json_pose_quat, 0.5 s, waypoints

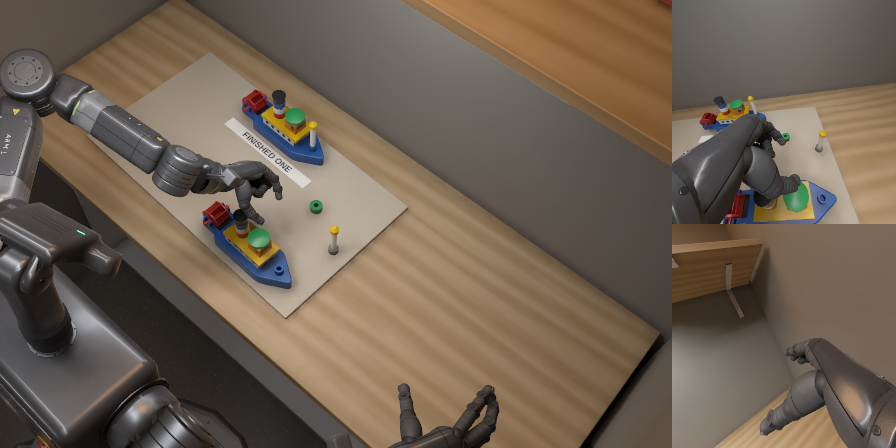R 327 -473 405, 86 38 -33, 49 -80 34, 96, tips 15 -12 123, 21 106 124, 4 106 125, -13 107 122, -28 104 102. L 483 35 171, 11 -50 -86, -98 -21 0, 33, tips 15 -14 124, 15 -79 125, 6 -44 72, -10 -41 63, -21 -40 57. Base. Camera -60 -574 1405, 41 33 -85, 67 -74 3
{"right": {"position": [0.327, -0.473, 0.405], "rotation": [0.014, -0.754, -0.314, -0.577], "gripper": 0.096, "thumb": [0.015, -0.012, 0.123], "index": [0.021, 0.106, 0.124], "middle": [0.004, 0.106, 0.125], "ring": [-0.013, 0.107, 0.122], "little": [-0.028, 0.104, 0.102]}, "left": {"position": [0.483, 0.035, 0.171], "rotation": [0.165, 0.752, -0.605, 0.205], "gripper": 0.033, "thumb": [0.015, -0.014, 0.124], "index": [0.015, -0.079, 0.125], "middle": [0.006, -0.044, 0.072], "ring": [-0.010, -0.041, 0.063], "little": [-0.021, -0.040, 0.057]}, "base": [0.000, 0.000, 0.000]}

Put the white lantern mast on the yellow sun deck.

{"right": {"position": [0.328, -0.473, 0.404]}, "left": {"position": [0.568, -0.064, 0.130], "rotation": [0.172, 0.722, -0.641, 0.194], "gripper": 0.032, "thumb": [0.015, -0.015, 0.124], "middle": [0.006, -0.044, 0.074], "ring": [-0.010, -0.040, 0.065], "little": [-0.021, -0.039, 0.058]}}
